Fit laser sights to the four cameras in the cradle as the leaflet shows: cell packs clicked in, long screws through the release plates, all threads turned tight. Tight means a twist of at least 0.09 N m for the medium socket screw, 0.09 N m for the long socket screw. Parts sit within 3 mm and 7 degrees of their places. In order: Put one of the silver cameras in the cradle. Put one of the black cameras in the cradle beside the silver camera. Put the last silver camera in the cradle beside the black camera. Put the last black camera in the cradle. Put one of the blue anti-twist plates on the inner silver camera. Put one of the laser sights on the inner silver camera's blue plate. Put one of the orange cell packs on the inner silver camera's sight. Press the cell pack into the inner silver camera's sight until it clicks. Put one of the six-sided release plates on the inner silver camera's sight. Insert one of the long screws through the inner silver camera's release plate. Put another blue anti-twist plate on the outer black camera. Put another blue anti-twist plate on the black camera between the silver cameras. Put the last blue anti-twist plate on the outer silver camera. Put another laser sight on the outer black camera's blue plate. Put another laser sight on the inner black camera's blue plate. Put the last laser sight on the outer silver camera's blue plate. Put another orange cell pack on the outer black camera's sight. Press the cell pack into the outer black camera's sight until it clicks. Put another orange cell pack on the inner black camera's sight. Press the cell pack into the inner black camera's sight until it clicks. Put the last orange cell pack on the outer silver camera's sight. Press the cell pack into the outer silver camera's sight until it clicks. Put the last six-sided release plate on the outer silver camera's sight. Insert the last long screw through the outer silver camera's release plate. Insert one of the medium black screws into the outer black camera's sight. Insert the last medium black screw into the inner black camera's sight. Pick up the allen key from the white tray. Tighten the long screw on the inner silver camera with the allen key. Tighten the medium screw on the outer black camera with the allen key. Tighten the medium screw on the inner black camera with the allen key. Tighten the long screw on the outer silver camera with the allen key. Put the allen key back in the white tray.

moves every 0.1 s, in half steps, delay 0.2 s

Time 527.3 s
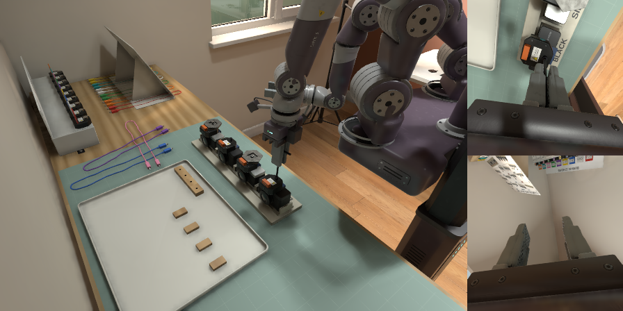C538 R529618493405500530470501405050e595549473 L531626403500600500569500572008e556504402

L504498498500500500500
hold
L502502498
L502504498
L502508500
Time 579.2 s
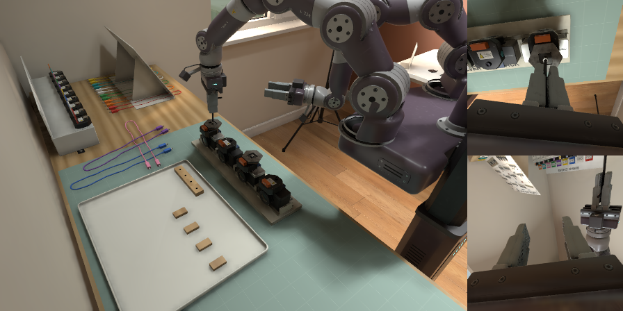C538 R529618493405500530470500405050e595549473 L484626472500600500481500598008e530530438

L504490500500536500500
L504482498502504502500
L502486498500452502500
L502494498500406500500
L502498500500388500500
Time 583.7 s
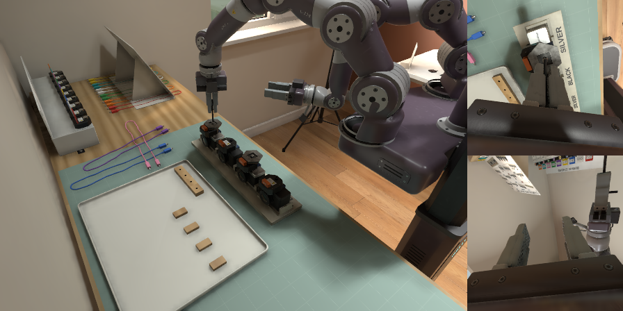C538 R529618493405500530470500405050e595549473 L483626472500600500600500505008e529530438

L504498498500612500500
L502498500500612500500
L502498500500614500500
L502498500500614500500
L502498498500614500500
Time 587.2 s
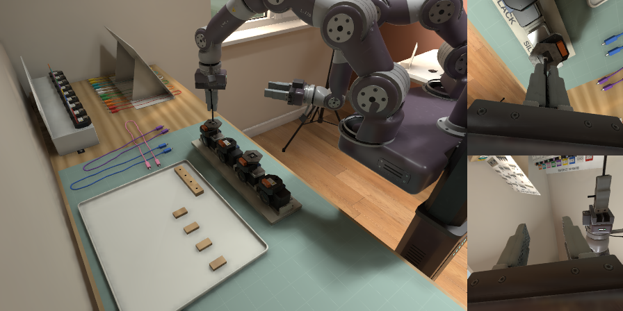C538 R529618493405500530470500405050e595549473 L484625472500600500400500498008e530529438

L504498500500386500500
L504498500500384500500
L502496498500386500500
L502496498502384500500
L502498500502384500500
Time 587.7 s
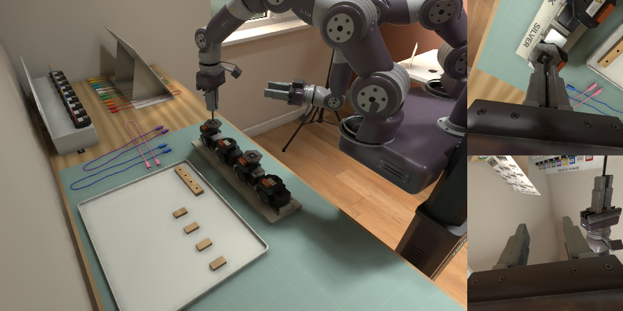C538 R529618493405500530470500405050e595549473 L484625472501600500457500410008e530529438

L504498500500386500500
L504496500500388500500
L502496498500386500500
L502498498500384500500
L502498500500386500500
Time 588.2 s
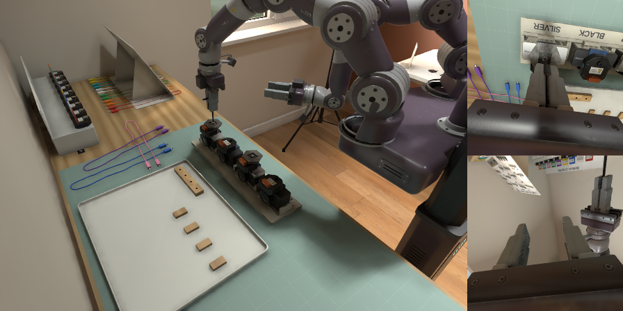C538 R529618493405500530470500405050e595549473 L484625472500600500561500421008e530529438

L504498500500386500500
L504496498500396502500
L502496498500434502500
hold
hold
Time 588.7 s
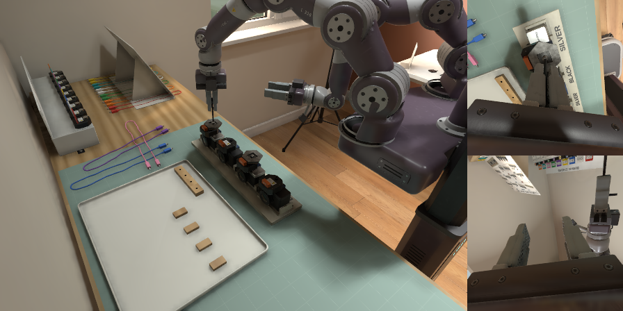C538 R529618493405500530470500405050e595549473 L484625472500600500599500516008e530529438

L504498500500500500500
hold
hold
L502500500
L502504500
L502508500
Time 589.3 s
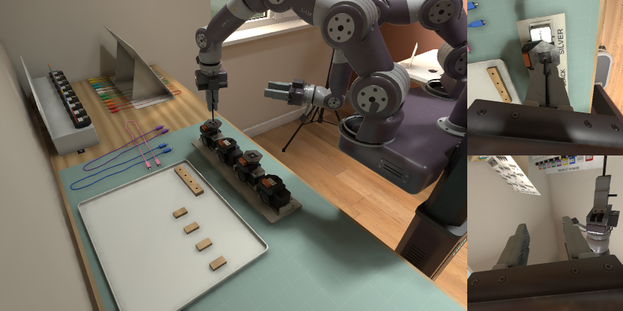C538 R529618493405500530470500405050e595549473 L484625472500600500597500526008e530529438

L502508500
L502504498
L504500498
hold
hold
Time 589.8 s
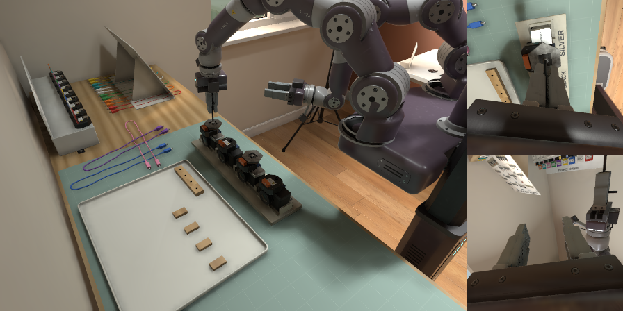C538 R529618493405500530470500405050e595549473 L483627472500600500597500526008e529530438

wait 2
L502498500500526500500
L502498500500558500500
L504498500500584500500
L504498498500604500500
L504498498500610500500
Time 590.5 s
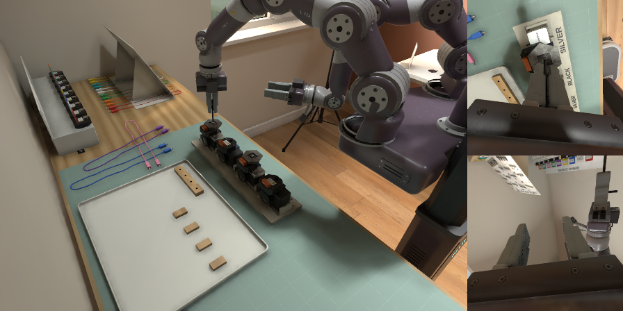C538 R529618493405500530470500405050e595549473 L483627472500600500600500505008e529530438

L502498498500612500500
L502498500500614500500
L502498500500614500500
L504498500500612500500
L504498498500614500500
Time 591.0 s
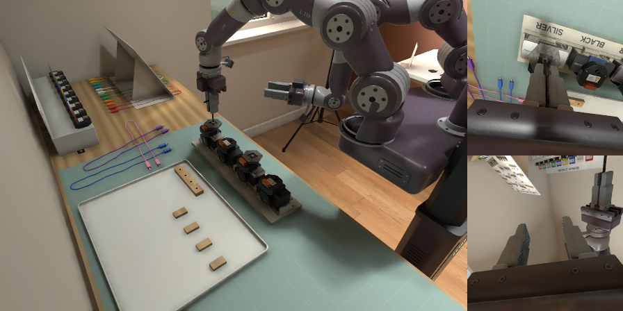C538 R529618493405500530470500405050e595549473 L484627472500600500554500416008e529530438

L502498498500614502500
L502498498500614502500
L502498500500614500500
L504498500498612500500
L502498500500612502500
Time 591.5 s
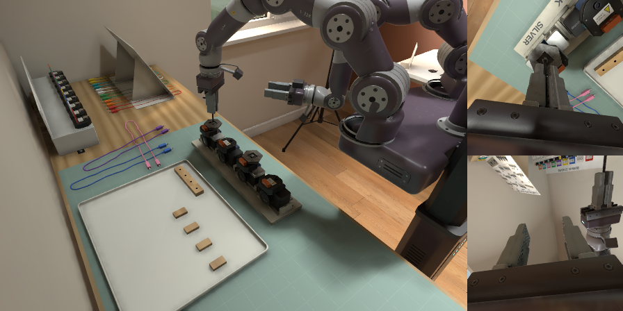C538 R529618493405500530470500405050e595549473 L484627472500600500450500414008e529530438

L502498500500612500500
L504498498500614500500
L504498498500614502500
L502498498500614502500
L502498500500612500500
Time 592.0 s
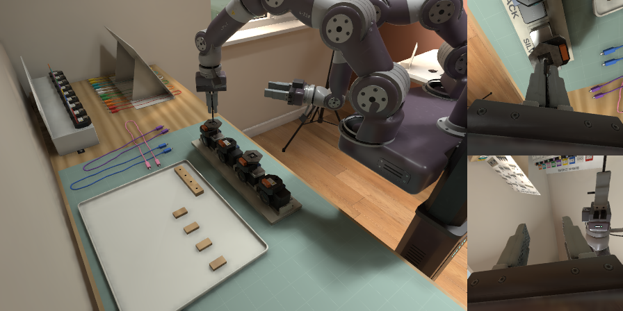C538 R529618493405500530470500405050e595549473 L484627472500600500400500504008e529530438

L502498500500614500500
L502498500500614500500
L502498498500614502500
L504498498500608502500
L504498500500590500500
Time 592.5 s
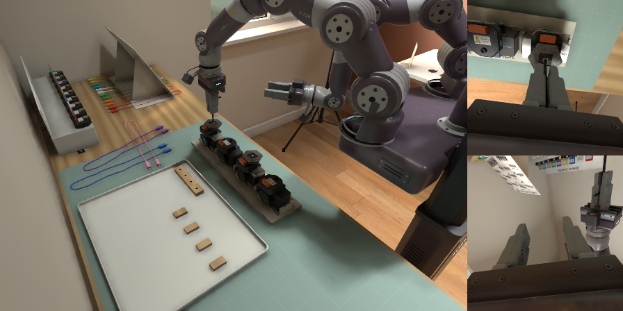C538 R529618493405500530470501405050e595549473 L484627472501600500458501591008e529531438

L502496500500570500500
L502490498500538500500
L502482498500504500500
L504486500502452500500
L504494500502408500500
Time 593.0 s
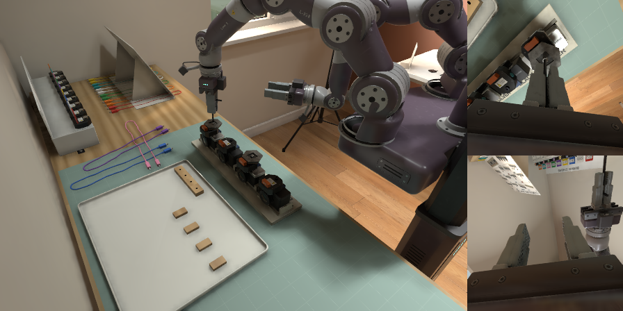C538 R529618493405500530470500405050e595549473 L484626472500600500530500595008e530530438

L502498498500388500500
L502498498498386500500
L502496500500386500500
L502496500500386500500
L504498498500386500500
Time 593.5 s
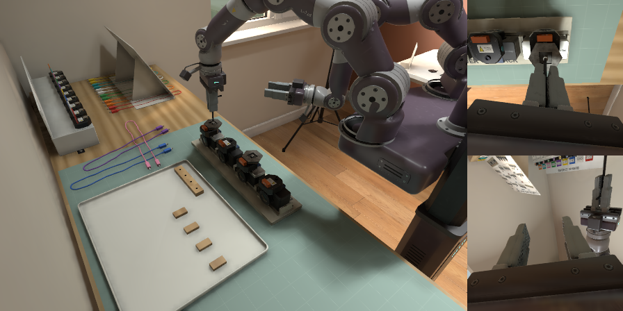C538 R529618493405500530470501405050e595549473 L484625472500600500452500588008e530529438

L504498500500386500500
L502496500500386500500
L502498500500386500500
L504498498500386500500
L504498498500386500500
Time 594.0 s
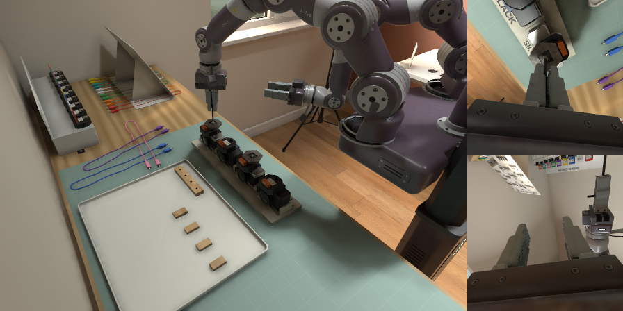C538 R529618493405500530470500405050e595549473 L484625473500600500400500497008e530529438

L502496498500384500500
L502496500502386500500
L502498500502386500500
L504498498500386500500
L504498498500388500500
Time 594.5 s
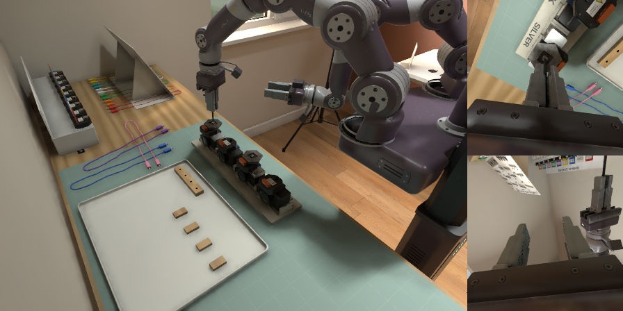C538 R529618493405500530470500405050e595549473 L484625472500600500457500410008e530529438

L502496500500386500500
L502496500500386500500
L502498500500386500500
L504498498500386500500
L504498498500384500500
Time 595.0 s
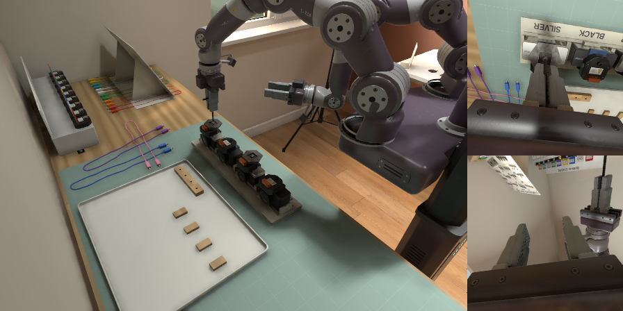C538 R529618493405500530470500405050e595549473 L484625472500600500561500421008e530529438

L502498500500386502500
L502496500500396502500
L504496498500434500500
hold
L502498500
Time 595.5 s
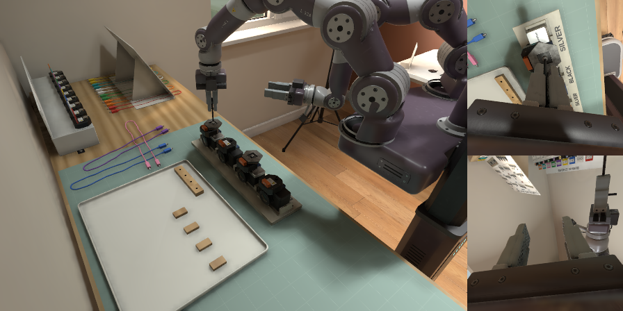C538 R529618493405500530470500405050e595549473 L484625473500600500599500516008e530529438

L502498500
hold
hold
hold
L504498498
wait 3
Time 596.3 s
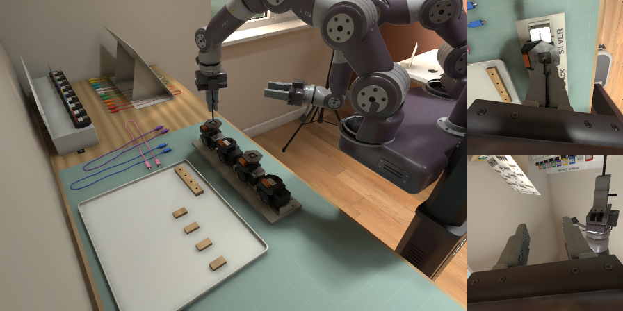C538 R529618493405500530470500405050e595549473 L484625472501600500597500526008e530529438

L502500500502500502500
L500502500
L502506498
L502508498
L502506500
hold
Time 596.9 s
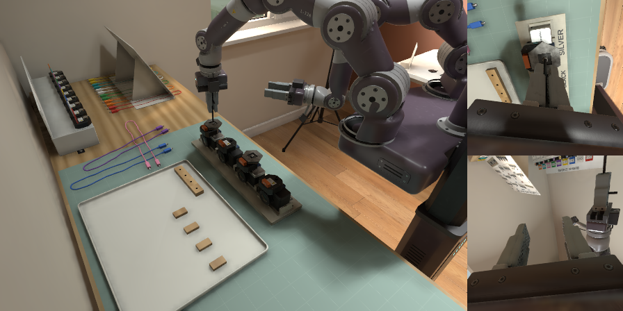C538 R529618493405500530470500405050e595549473 L484626472500600500597500526008e530530438

hold
L504498498500526500500
L504496498500556500500
L504496498500582500500
L504496500500604500500
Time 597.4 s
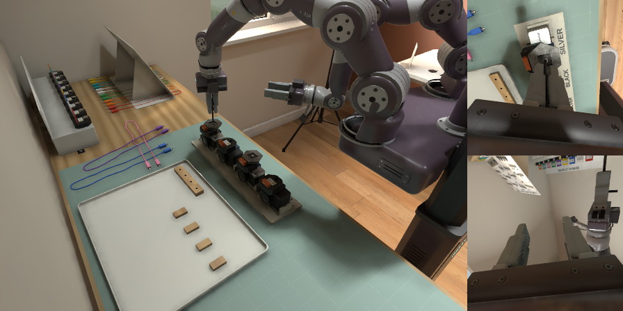C538 R529618493405500530470500405050e595549473 L483627472500600500599500512008e529530438

L504496500500612500500
L502496498500614502500
L502498498500614502500
L502498498500614500500
L504498500500614500500
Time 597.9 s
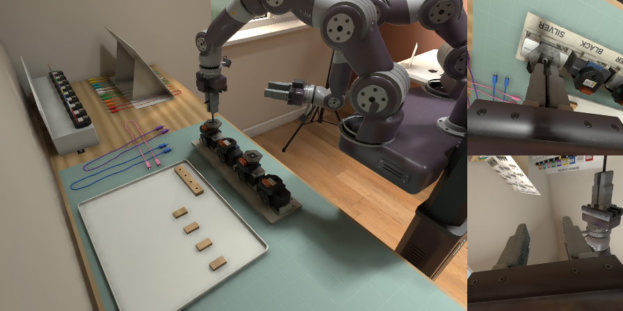C538 R529618493405500530470500405050e595549473 L484627472500600501563501422008e530530438

L504498500500612500500
L502498498500612500500
L502498498500614500500
L502498498500614502500
L502498498500612502500
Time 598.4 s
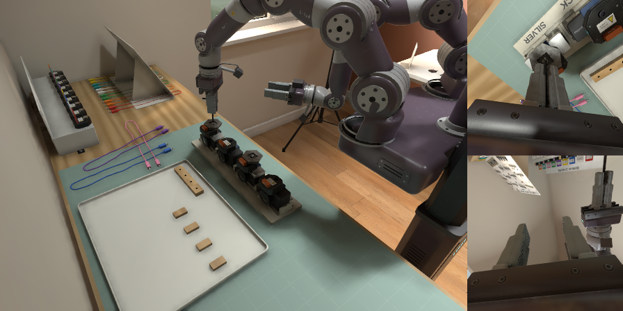C538 R529618493405500530470500405050e595549473 L484627472501600501460501408008e529530438

L504498500498614502500
L504498500498612500500
L502498498500614500500
L502498498500614500500
L504498498500614500500
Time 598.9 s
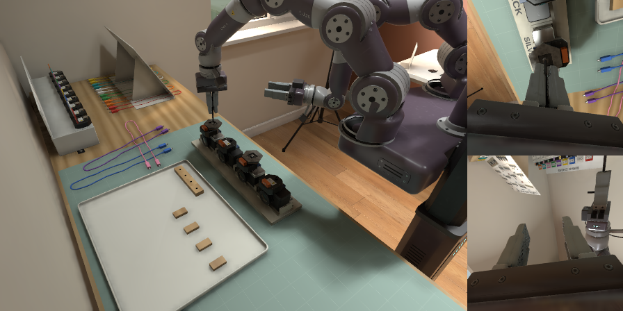C538 R529618493405500530470500405050e595549473 L484627472501600499400501492008e529531438

L504498500500614500500
L502498500500614502500
L502498500500614502500
L502498498500612500500
L502496498500610500500
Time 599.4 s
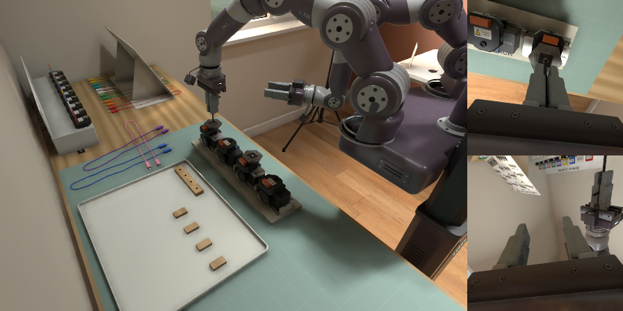C538 R529618493405500530470500405050e595549473 L484627472500600499448501585008e529531438

L502496498500590500500
L504496500500568500500
L504490500500538500500
L504482498502504500500
L502484498502452500500
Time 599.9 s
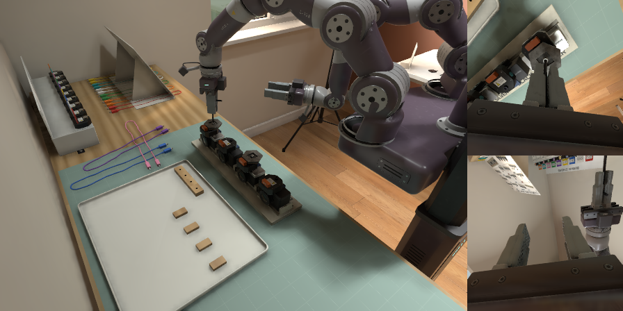C538 R529618493405500530470501405050e595549473 L484627472500600499528501596008e530530438

L502494498500408500500
L502498500500388500500
L502498500500386500500
L504498500500388500500
L504498500500386500500
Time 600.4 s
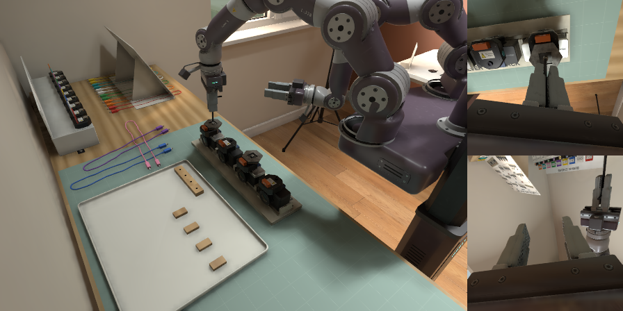C538 R529618493405500530470500405050e595549473 L483625472500600500462500592008e530529438

L504496498500386500500
L502496498500384500500
L502498500500384498500
L502498500500386498500
L504498498500386500500
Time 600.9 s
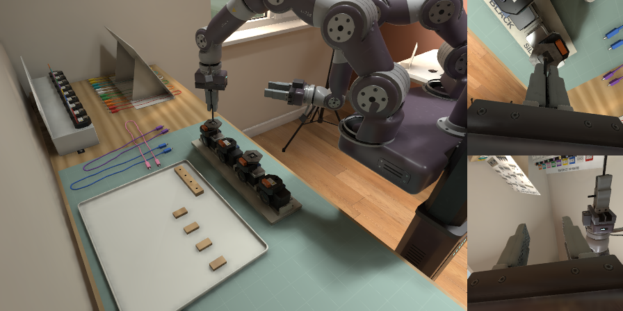C538 R529618493405500530470500405050e595549473 L484625472500600499400500507008e530529438

L504498498500384500500
L504496500500386500500
L502496500500386500500
L502498500500386500500
L502498500500386500500
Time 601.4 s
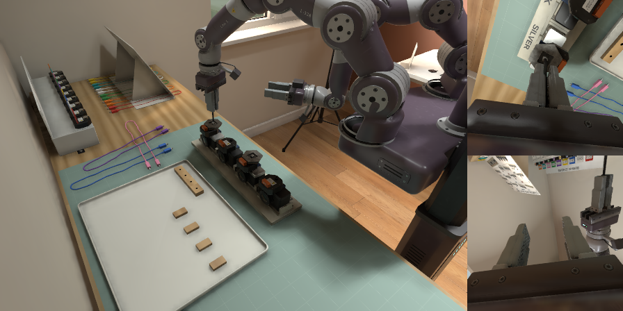C538 R529618493405500530470500405050e595549473 L484625472501600500448500414008e530530438

L502498498500386500500
L504496498500386500500
L504496500500384502500
L502498500500386502500
L502498500502388500500
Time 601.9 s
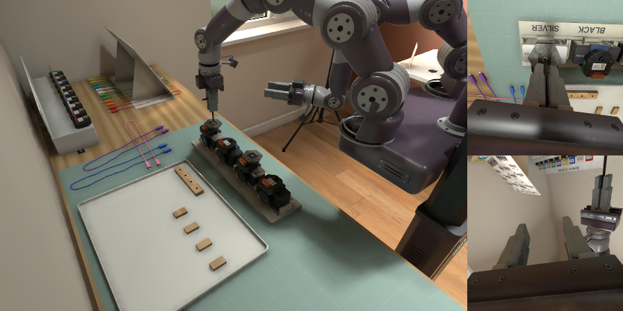C538 R529618493405500530470501405050e595549473 L484625472501600500553500415008e530529438

L502498498502386500500
L502496498500386500500
L504496498500394500500
L504498500500434500500
hold
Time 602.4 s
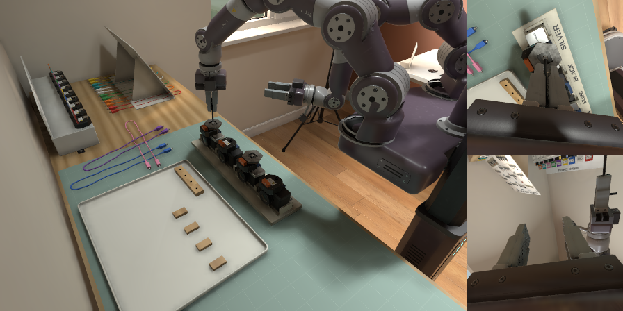C538 R529618493405500530470501405050e595549473 L483625472500600501600500507008e530529437

L502498500500496502500
hold
hold
L504500498500502498500
L502504496498500498500
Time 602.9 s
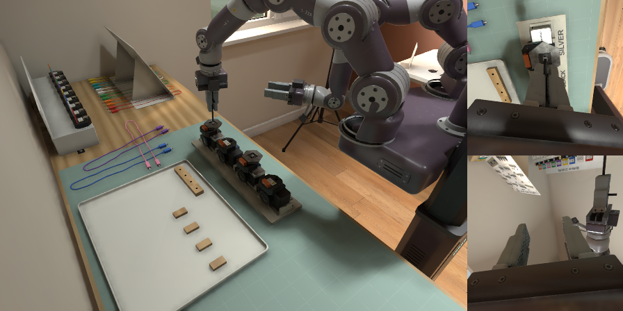C538 R529618493405500530470500405050e595549473 L483625473499600500596501527008e530529438

L502508498
L502508500500500500500
L502504500
hold
L504498498
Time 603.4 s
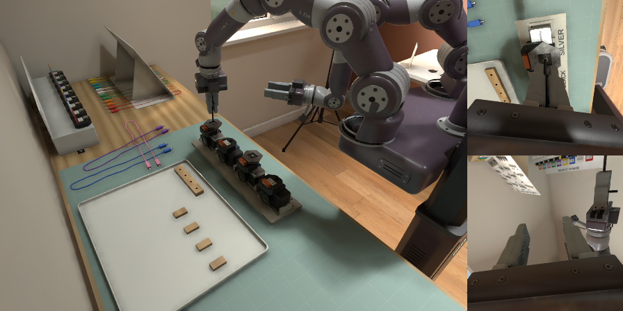C538 R529618493405500530470500405050e595549473 L483627472500600500596500527008e529530438

hold
L502498498500504500500
L502498498500528500500
L504496500500554500500
L504496500500582500500
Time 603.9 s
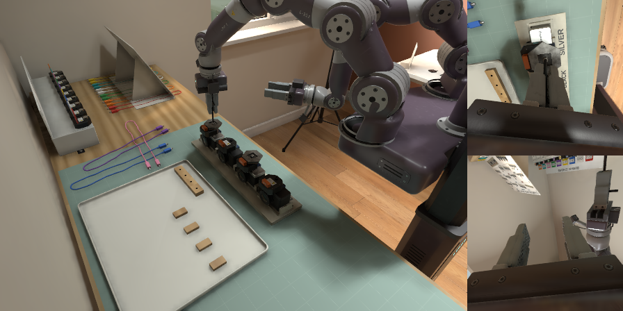C538 R529618493405500530470500405050e595549473 L483627472500600500597500522008e529531438

L502496498500604500500
L502496498500612500500
L504498498500612502500
L504498500500614502500
L504496500500616500500
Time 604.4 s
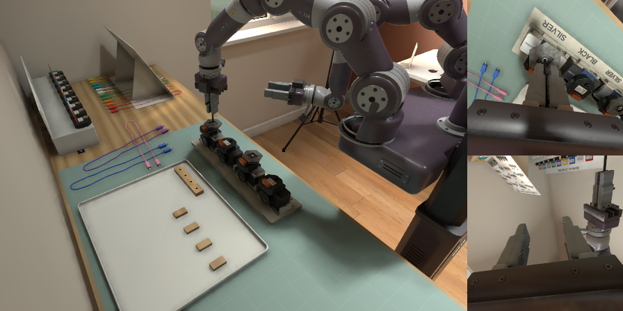C538 R529618493405500530470500405050e595549473 L483627472500600500579500439008e529531438

L502498500500614500500
L502498498500614500500
L502498498498614500500
L504498498498614500500
L504498500500614500500
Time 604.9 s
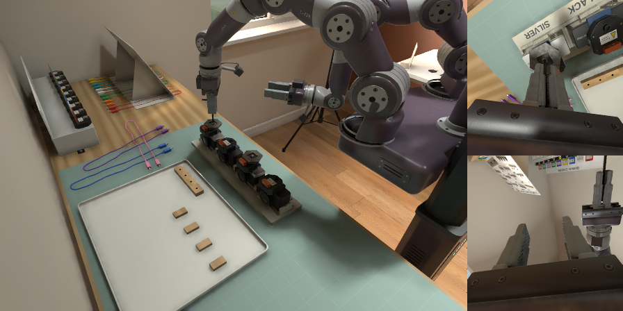C538 R529618493405500530470500405050e595549473 L484627472500600500481500402008e529530438

L504498500500606500500
L502498498500582500500
L502498498500554500500
L502498498500540502500
L502498500500538502500
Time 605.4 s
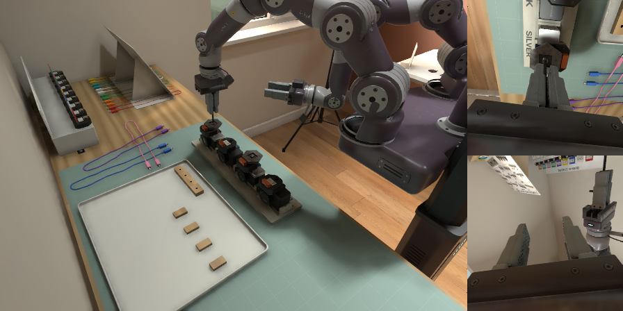C538 R529618493405500530470500405050e595549473 L484627472500600500410500456008e529531438

L504498500500538500500
L504498500500542500500
L502498498500570500500
L502498498500598500500
L504498498500610500500
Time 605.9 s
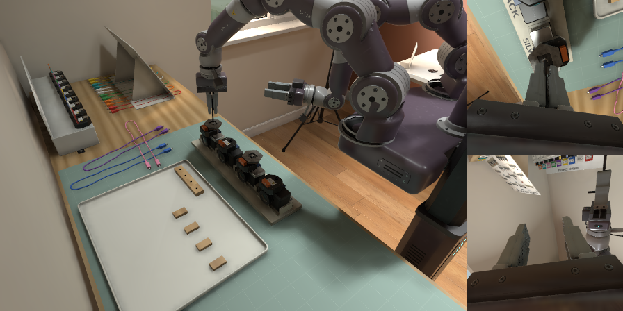C538 R529618493405500530470500405050e595549473 L484627472500600500400500496008e529530438

L504498500500612500500
L504498500500614500500
L502498500500612502500
L502498498502616502500
L504498498500490500500
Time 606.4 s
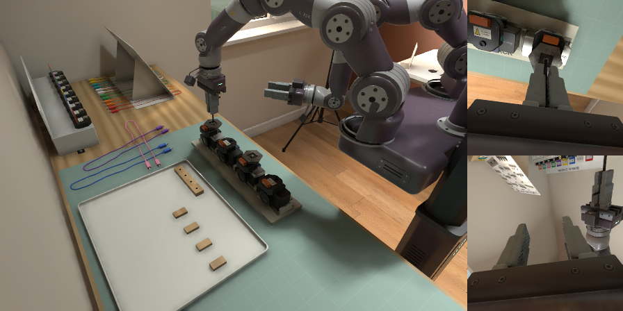C538 R529618493405500530470500405050e595549473 L484627472500600500448500585008e529531438

hold
hold
hold
hold
L500496502500534500500
L500496502502562502500
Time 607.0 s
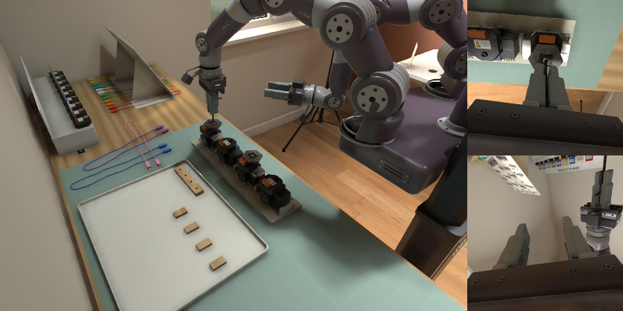C538 R529618493405500530470500405050e595549473 L484627472500600500454500589008e529531438

L500498502502542502500
L502498500500514500500
hold
hold
hold
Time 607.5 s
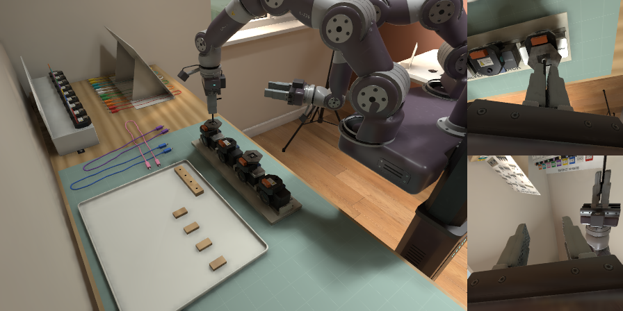C538 R529618493405500530470500405050e595549473 L483627473500600500481500598008e529531438

L502498500500510502500
L502498500500518502500
L502498498502512500500
L502498498502504500500
hold
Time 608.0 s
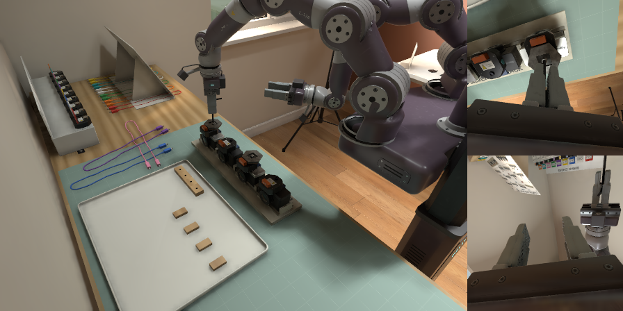C538 R529618493405500530470500405050e595549473 L483627473500600500489500599008e529531438

hold
L504498500500490500500
L504494500500480500500
L502480500500484500500
L504464498500492502500
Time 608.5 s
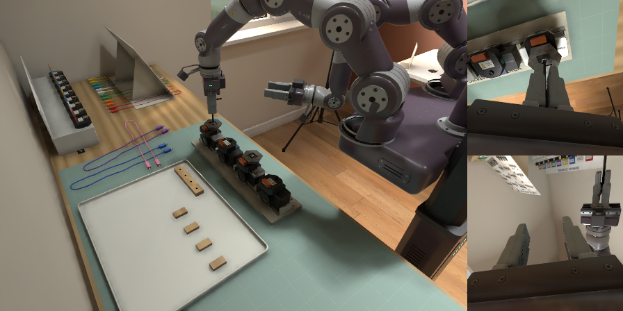C538 R529618493405500530470500405050e595549473 L483627473500600500484500599008e529531438

L515460494
L528464487500504500500
L547470478500510498500
R502498496500500500476 L568472468500512498500
R499498476500496500500 L590470459500516500500
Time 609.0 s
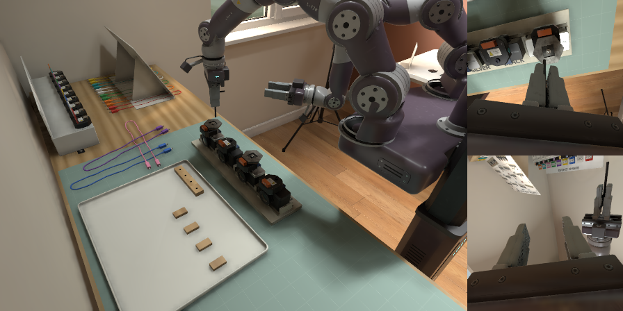C538 R529618493405500530470500405050e595549473 L487619471499600500480499598008e533525436

R498496453500490500500 L603468450498518500500
R496496433500484500500 L601468450498518498500
R494498417500482500500 L594472455498516498500
R497498407500480500500 L577478463498512498500
R499498405500478502500 L555484475498510498500
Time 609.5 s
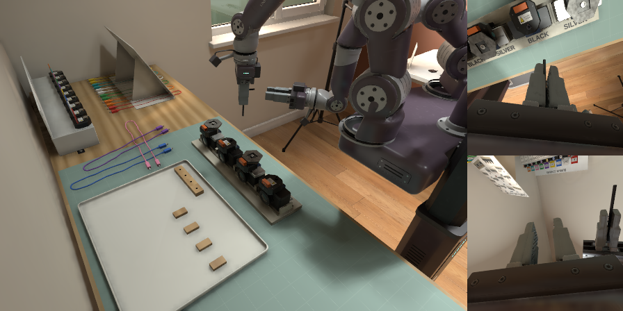C538 R528617481402500521479500402026e594548469 L511612459499600501496499600008e550510426

R503498408500478502500 L536494482500508498500
R506496416500480500500 L521502491
R507496428500482500500 L513502495
R509498447500486500500
R507498473
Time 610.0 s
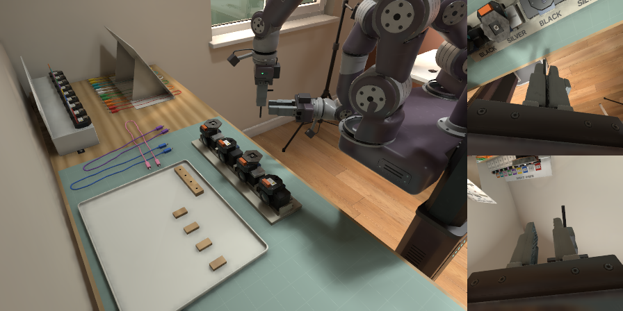C538 R528617457400500503497500400026e593548456 L522610453500600501502499600008e560504420

hold
R502498498
hold
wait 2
R486498500498500502500
R470496500
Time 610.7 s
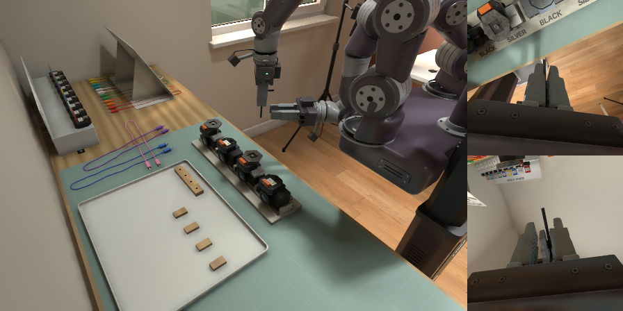C538 R529617451400500498502500400026e593548453 L522610453500600501502499600008e560504420

R462496501 L502500500
R460496501500500502500
R466498500
R478498499
R490496499
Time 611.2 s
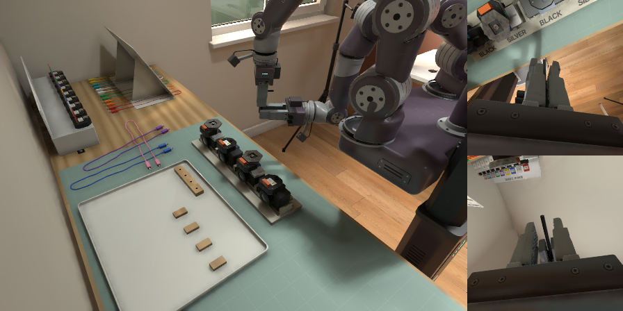C538 R519617451400498498502499400026e592549453 L522610453500600501502499600008e560504420

hold
hold
R504498500500500500474
hold
hold
